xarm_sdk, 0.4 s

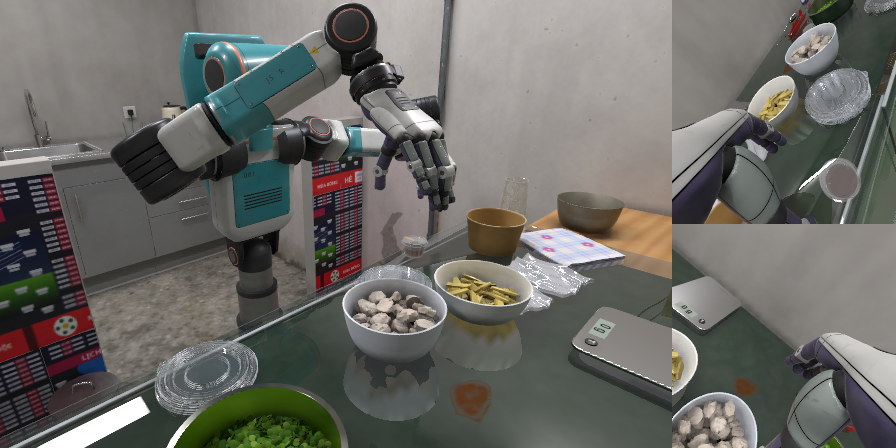R 618 -92 1195, 0 0 -100, 100 0 0, 93, tips 15 -10 122, 21 103 119, 4 105 123, -13 105 119, -28 101 98. L 415 246 1058, 0 0 -100, -83 55 0, 82, tips 15 1 122, 23 -95 121, 6 -97 123, -9 -31 79, -18 -32 71. Camera 945 -529 1351, -69 63 -36, 67 74 -1
right.set_servo_cartesian([617.9, -91.6, 1194.5, -179.9, 0.0, 90.0])
right.set_gripper_position(850)
right.move_thumb(14.8, -9.7, 122.0)
right.move_index(21.3, 103.4, 119.1)
right.move_middle(3.9, 105.1, 122.9)
right.move_ring(-12.6, 105.4, 119.5)
right.move_little(-28.4, 101.5, 98.4)
left.set_servo_cartesian([415.0, 246.3, 1058.1, 180.0, 0.2, -123.5])
left.set_gripper_position(752)
left.move_thumb(15.2, 1.4, 122.0)
left.move_index(23.3, -95.4, 121.1)
left.move_middle(5.8, -96.5, 122.9)
left.move_ring(-8.5, -31.3, 78.6)
left.move_little(-18.5, -32.1, 70.8)

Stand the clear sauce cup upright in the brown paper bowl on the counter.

right.set_servo_cartesian([617.6, -92.6, 1194.9, -179.9, 0.0, 89.9])
left.set_servo_cartesian([403.8, 215.8, 1008.3, 180.2, -0.2, -129.9])
left.set_gripper_position(749)
left.move_thumb(15.1, 1.3, 122.1)
left.move_ring(-8.8, -31.0, 78.1)
left.move_little(-17.7, -32.5, 70.6)
